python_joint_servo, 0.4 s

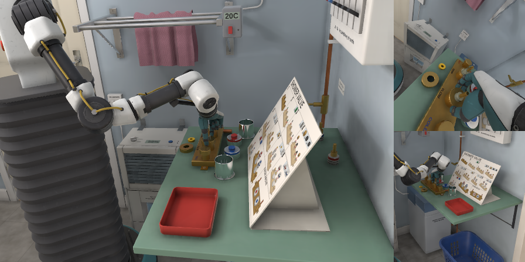R joints 14 33 90 63 -82 -54, 461 -344 62, 0 0 -100, 57 82 -1, 42, tips 15 18 124, 25 75 125, 6 75 125, -10 41 58, -21 40 53. Torso joints 449. Base. Camera 27 -1309 592, 34 84 -43, 91 -41 -7
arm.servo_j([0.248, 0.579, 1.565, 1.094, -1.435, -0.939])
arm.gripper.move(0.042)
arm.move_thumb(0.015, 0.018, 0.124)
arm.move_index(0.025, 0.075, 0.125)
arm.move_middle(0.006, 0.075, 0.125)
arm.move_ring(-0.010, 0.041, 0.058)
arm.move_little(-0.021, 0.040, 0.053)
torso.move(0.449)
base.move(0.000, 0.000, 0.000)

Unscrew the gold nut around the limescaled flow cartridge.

arm.servo_j([0.570, 0.452, 1.149, 1.033, -1.902, -1.715])
arm.gripper.move(0.028)
arm.move_thumb(0.018, 0.052, 0.114)
arm.move_index(0.022, 0.056, 0.120)
arm.move_middle(0.006, 0.057, 0.120)
arm.move_ring(-0.010, 0.042, 0.056)
arm.move_little(-0.022, 0.042, 0.051)
